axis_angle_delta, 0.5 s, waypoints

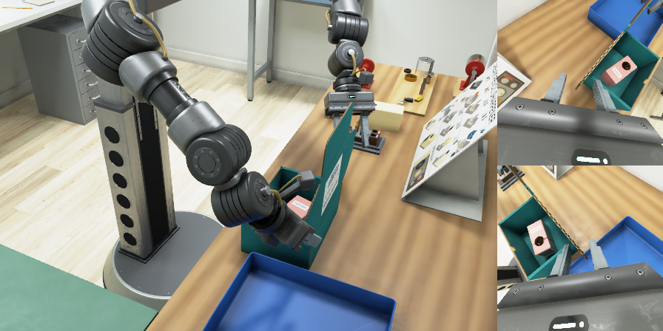R 653 -421 158, 32 63 -71, 89 -46 -1, 34. L 637 -89 169, 38 -59 -71, -84 -54 0, 50. Base. Camera 844 -1041 752, -37 73 -57, 89 46 2

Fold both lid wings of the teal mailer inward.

right position: -3.1 1.1 -0.2; rotation: -0.03 0.00 -1.00 4.3; gripper: 0.0
left position: -3.8 -1.4 0.0; rotation: -0.09 -0.04 1.00 4.3; gripper: 0.0
base: 0.0 0.0 0.0
